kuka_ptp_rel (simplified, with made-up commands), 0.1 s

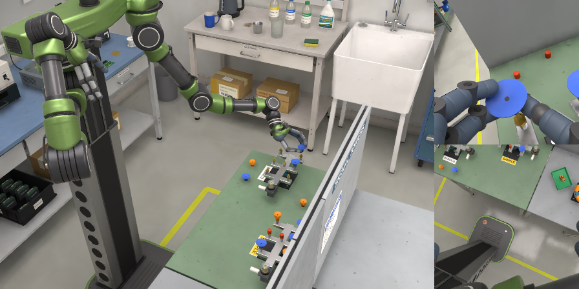R joints 48 81 143 -27 94 -6, 234 -230 1605, 32 22 -92, 47 -88 -5, 126, tips 0 -75 146, 12 74 147, -12 74 147. L joints 42 24 55 54 -84 -9, 646 494 992, 89 -3 -46, -23 -90 -38, 12, tips 0 17 145, 12 -16 146, -12 -7 146. Torso joints 812. Base. Camera 1125 -1133 2285, -39 70 -61, 88 47 -3

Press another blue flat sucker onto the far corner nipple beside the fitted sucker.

R: PTP_REL {A1 -0.07, A2 0.01, A3 0.00, A4 -0.04, A5 0.02, A6 0.05}
L: GRIP(0.0)
L: SET_thumb({thumb_x 0.0, thumb_y 1.0, thumb_z 0.0})
L: SET_index({index_x 0.0, index_y -1.8, index_z 0.9})
